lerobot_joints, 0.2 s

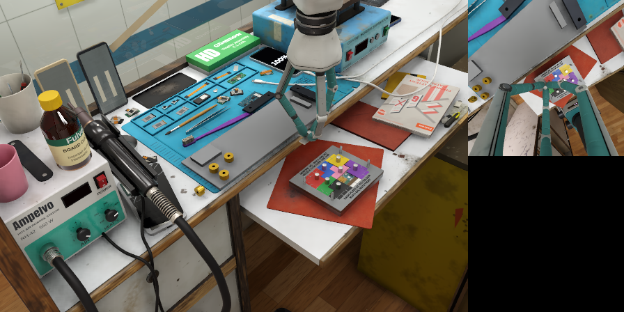R joints 142 26 -104 89 -67 89 35, 624 -23 831, 2 0 -100, -91 -42 -1, 4, tips 0 -10 198, 6 3 199, -7 4 199. Torso joints 77. Base. Camera 235 498 1339, 57 -49 -65, -70 -71 -8
{"j1.pos": 142.0, "j2.pos": 26.4, "j3.pos": -103.6, "j4.pos": 89.2, "j5.pos": -67.0, "j6.pos": 89.5, "j7.pos": 34.9, "grip.pos": 2, "thumb_x.pos": 0.0, "thumb_y.pos": -9.7, "thumb_z.pos": 198.3, "index_x.pos": 6.1, "index_y.pos": 3.4, "index_z.pos": 199.1, "middle_x.pos": -7.5, "middle_y.pos": 4.2, "middle_z.pos": 199.0, "t1.pos": 76.9, "forward.pos": 0.0, "left.pos": 0.0, "turn_left.pos": 0.0}

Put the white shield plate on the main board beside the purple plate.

{"j1.pos": 142.6, "j2.pos": 33.0, "j3.pos": -104.0, "j4.pos": 102.0, "j5.pos": -68.0, "j6.pos": 87.8, "j7.pos": 40.6, "grip.pos": 0, "thumb_x.pos": 0.0, "thumb_y.pos": -2.2, "thumb_z.pos": 195.6, "index_x.pos": -5.4, "index_y.pos": -2.7, "index_z.pos": 194.1, "middle_x.pos": 4.2, "middle_y.pos": -2.7, "middle_z.pos": 194.3, "t1.pos": 77.2, "forward.pos": 0.1, "left.pos": 0.2, "turn_left.pos": 0.0}
